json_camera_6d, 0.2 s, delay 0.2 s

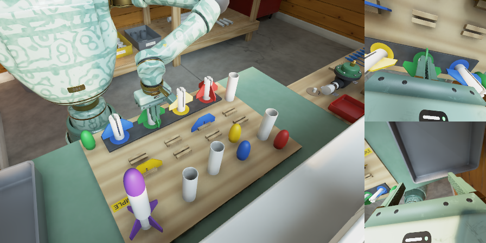R -479 75 439, -1 70 71, -90 30 -31, 110. L -95 -17 776, -2 70 72, -84 38 -39, 3. Base. Camera 620, 1 -70 -71
{"right": {"position": [-0.479, 0.075, 0.439], "rotation": [0.427, 0.650, -0.629, -0.904, 0.298, -0.307], "gripper": 0.110}, "left": {"position": [-0.095, -0.017, 0.776], "rotation": [0.549, 0.608, -0.573, -0.836, 0.383, -0.394], "gripper": 0.003}, "base": [0.000, 0.000, 0.000]}

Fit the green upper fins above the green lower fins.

{"right": {"position": [-0.479, 0.076, 0.439], "rotation": [0.427, 0.650, -0.629, -0.904, 0.298, -0.307], "gripper": 0.110}, "left": {"position": [-0.095, -0.014, 0.779], "rotation": [0.549, 0.603, -0.579, -0.836, 0.386, -0.391], "gripper": 0.018}, "base": [0.000, 0.000, 0.000]}
